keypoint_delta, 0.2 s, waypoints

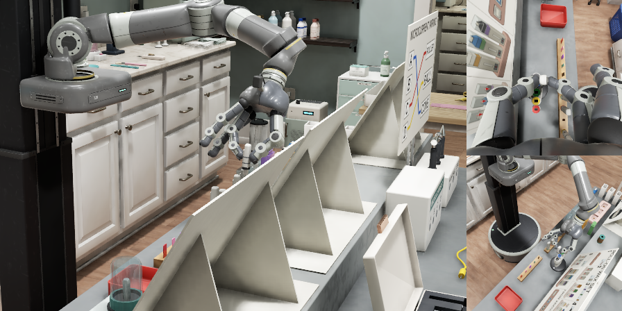R 42 475 1691, -30 79 -53, -90 -6 43, 11, tips 0 -20 174, 30 95 176, 0 15 176, -30 95 176. Camera 1536, 1 27 96, 100 -2 0

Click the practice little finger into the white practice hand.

R505510478492500503512501494t500515494i500501500m500478490r500501500
